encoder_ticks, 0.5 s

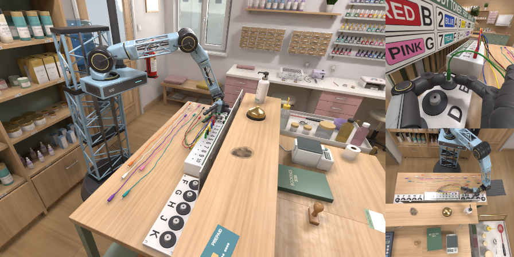R joints -42 72 10 81 -85 94 -116, 716 341 64, 62 -77 -15, -78 -62 0, 16, tips 0 -21 158, 30 124 157, 0 19 160, -30 125 157. Torso joints 590. Camera 1168 -727 682, -46 72 -52, 83 56 4
1569,2870,2163,2969,1086,3114,731,16,0,-21,158,30,124,157,0,19,160,-30,125,157,590

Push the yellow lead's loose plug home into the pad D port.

1648,2722,2302,3057,1230,3036,714,12,0,-19,158,30,124,156,0,18,160,-30,124,157,591
